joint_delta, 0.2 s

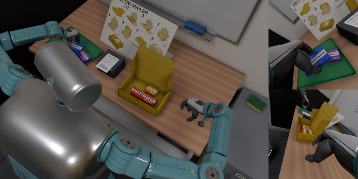R joints 61 65 -52 88 114 -68 -45, 497 -311 880, -15 21 -97, 52 85 11, 28, tips 15 17 124, 15 77 125, 7 43 74. L joints 53 74 -51 108 51 -57 44, 527 407 856, 0 0 -100, -99 -10 0, 53, tips 15 -12 124, 21 -80 126, 4 -80 125. Torso joints 243. Base. Camera -170 -417 1991, 48 28 -83, 56 -82 4

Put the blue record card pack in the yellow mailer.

R500500500500500500500499t500500500i500499500m500500500 L515471508580465414567485t500489499i500507499m500505499 B500500500
